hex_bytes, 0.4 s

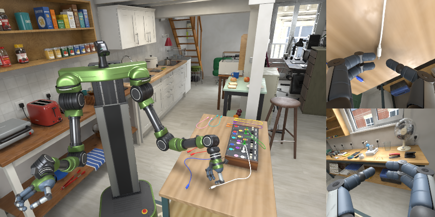R -528 590 511, -4 11 -99, -100 8 5, 21, tips 0 -20 130, 12 19 131, -12 19 130. L 248 832 858, -8 99 -10, 39 -6 -92, 21, tips 0 20 129, 12 -18 131, -12 -18 131. Base. Camera 877, -2 39 92, 100 5 0

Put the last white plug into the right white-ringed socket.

A87BAC607691A836CBD4F80080080080080080080080080080E7FC84A8077EB7FDD51800800800800800800800800800800800800
